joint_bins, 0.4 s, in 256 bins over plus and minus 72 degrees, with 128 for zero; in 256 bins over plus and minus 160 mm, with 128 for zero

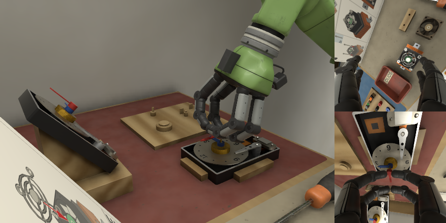R joints 25 -18 64 74 132 117 48, 503 -435 60, 31 -30 -90, 45 88 -14, 7, tips 18 -13 131, 18 10 132, -18 8 130, -18 -9 131. L joints -26 41 -4 100 123 144 152, 611 -56 147, 39 -19 -90, -92 -10 -38, 126, tips 18 74 147, 18 -74 147, -18 -74 147, -18 74 147. Torso joints 689. Camera 887 -235 273, -74 -57 -37, -60 80 -3

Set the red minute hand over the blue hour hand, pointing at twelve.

128 128 128 128 128 127 128 0 128 128 128 128 128 128 128 128 128 128 128 128 128 128 128 128 128 128 128 255 128 128 128 128 128 128 128 128 128 128 128 128 128
